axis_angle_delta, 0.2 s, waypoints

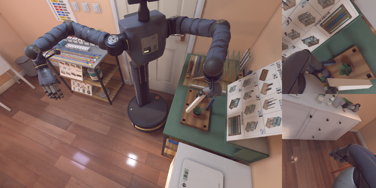R 161 -620 358, 0 0 -100, 100 0 0, 96, tips 15 -12 123, 21 106 124, 4 106 125, -13 107 122, -28 104 102. L 582 66 327, -38 -17 -91, -56 -74 37, 7, tips 15 -28 124, 16 -55 126, 7 -45 63, -10 -43 56, -22 -42 51. Base. Camera 835 -378 913, -58 22 -79, 44 89 -8

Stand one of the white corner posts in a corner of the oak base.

right position: 0.0 0.0 0.0; thumb: 0.0 0.0 0.0; index: 0.0 0.0 0.0; ring: 0.0 0.0 0.0
left position: -0.9 0.3 -4.6; rotation: -0.23 0.09 0.97 5.7; gripper: 0.0; thumb: 0.1 -1.7 -0.5; index: 0.3 1.8 -0.7; ring: 0.0 0.1 0.0; little: 0.0 0.0 0.0
base: 0.0 0.0 0.0
